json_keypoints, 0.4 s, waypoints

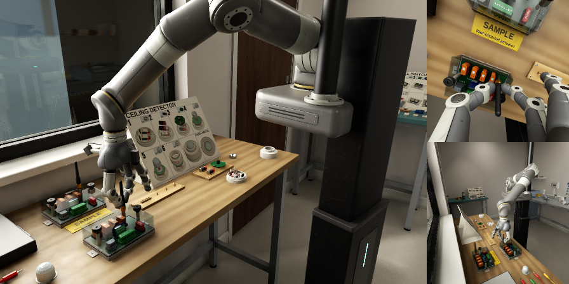R 328 515 96, -1 0 -100, 50 -86 0, 10, tips 0 -17 176, 30 95 176, 0 16 178, -30 94 176. Base. Camera -462 858 550, 71 -62 -32, -66 -75 1
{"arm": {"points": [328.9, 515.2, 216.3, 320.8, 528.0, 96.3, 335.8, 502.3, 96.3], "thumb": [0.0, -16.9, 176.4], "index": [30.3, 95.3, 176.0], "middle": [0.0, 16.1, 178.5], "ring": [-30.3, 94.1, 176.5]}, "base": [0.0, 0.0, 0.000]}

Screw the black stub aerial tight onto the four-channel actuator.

{"arm": {"points": [328.5, 512.7, 216.7, 313.1, 527.1, 96.7, 343.4, 498.4, 96.7], "thumb": [0.0, -24.1, 175.4], "index": [30.3, 108.3, 169.5], "middle": [0.0, 20.8, 177.5], "ring": [-30.3, 107.1, 169.9]}, "base": [-0.1, 0.0, 0.000]}
